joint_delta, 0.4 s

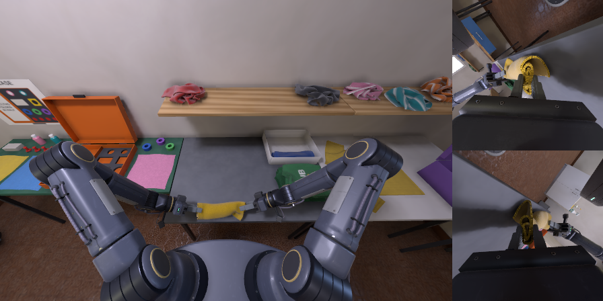R joints 27 54 6 121 53 37 64, 335 -81 51, -4 85 -53, -65 38 66, 21. L joints 32 50 0 122 54 42 58, 325 133 50, 4 -85 -53, 61 44 -66, 17. Torso joints 522. Base. Head 0 48. Camera 52 0 774, 67 0 -74, 0 -100 0

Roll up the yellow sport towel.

R508441528498460568459498 L505436524500461569465498 B500500500 E501500
